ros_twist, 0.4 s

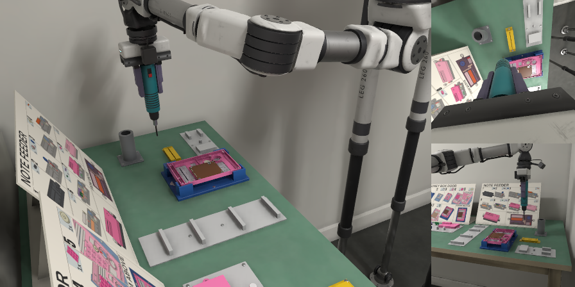R 693 -331 226, -1 0 -100, -99 11 1, 35. Base. Camera 1020 557 581, -43 -76 -48, -86 51 -5

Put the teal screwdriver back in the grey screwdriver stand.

twist: {linear: {x: 0.104, y: -0.170, z: 0.006}, angular: {x: 0.00, y: 0.00, z: 0.00}}
gripper: {position: 0.025}
cmd_vel: {linear: {x: 0.000, y: 0.000}, angular: {z: 0.000}}
